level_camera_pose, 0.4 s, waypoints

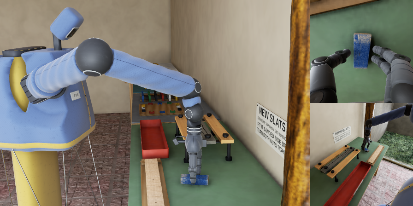R 145 612 1314, 0 100 0, 19 0 98, 60, tips 0 -42 177, 15 41 178, -15 41 178. Base. Camera 650, -1 23 97, 100 3 0
R536653579500600500519500598060t500500500i500500500m500500500 B500500500

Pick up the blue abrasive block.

R536655578501600500518500598053t500503500i500497500m500495500
